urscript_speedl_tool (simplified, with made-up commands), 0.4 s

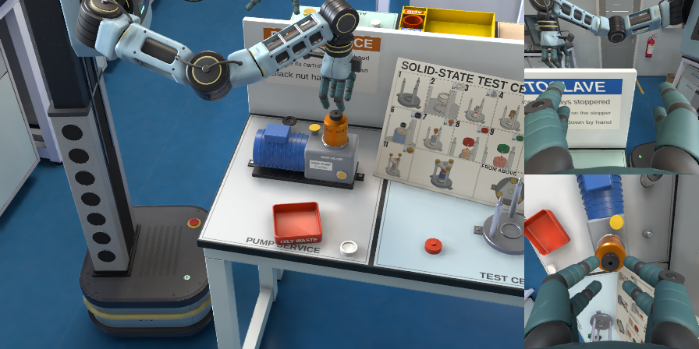R 129 1016 1383, 0 100 0, 40 0 92, 28, tips 19 -22 131, 19 22 131, -19 22 131, -19 -22 131. L -16 957 1746, -24 11 -96, -97 1 25, 112, tips 19 66 131, 19 -66 131, -19 -66 131, -19 66 131. Base. Camera 2050, -3 67 74, 100 5 0

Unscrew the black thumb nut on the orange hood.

right: speedl(in_tool([0.002, -0.001, 0.038, 0.01, 0.00, 0.71]), a=5)
right: rq_move(217)
right: set_thumb([0.000, 0.017, -0.003])
right: set_index([0.000, -0.020, -0.004])
right: set_middle([0.000, -0.020, -0.004])
right: set_ring([0.000, 0.019, -0.004])
left: speedl(in_tool([0.000, 0.000, 0.000, 0.00, 0.00, 0.00]), a=5)
left: rq_move(0)
left: set_thumb([0.000, 0.000, 0.000])
left: set_index([0.000, 0.000, 0.000])
left: set_middle([0.000, 0.000, 0.000])
left: set_ring([0.000, 0.000, 0.000])
set_base([0.000, 0.000, 0.000])
